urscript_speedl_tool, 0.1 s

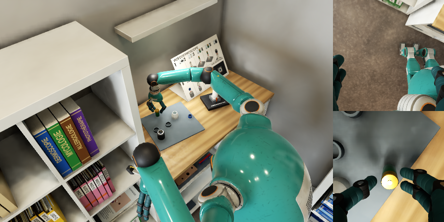R -124 1063 1053, 0 100 0, -89 0 45, 34, tips 0 -26 145, 12 25 147, -12 26 147. L -87 775 369, 0 100 1, 48 -1 88, 126, tips 0 75 145, 12 -74 147, -12 -74 147. Base. Camera 1120, -4 71 70, 100 6 0

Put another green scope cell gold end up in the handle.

speedl(in_tool([0.000, 0.000, 0.000, 0.00, 0.00, 0.00]), a=5) # right
rq_move(201) # right
set_thumb([0.000, 0.021, 0.000]) # right
set_index([0.000, -0.026, 0.000]) # right
set_middle([0.000, -0.030, 0.000]) # right
speedl(in_tool([0.000, 0.000, 0.000, 0.00, 0.00, 0.00]), a=5) # left
rq_move(0) # left
set_thumb([0.000, 0.000, 0.000]) # left
set_index([0.000, 0.000, 0.000]) # left
set_middle([0.000, 0.000, 0.000]) # left
set_base([0.000, 0.000, 0.00])
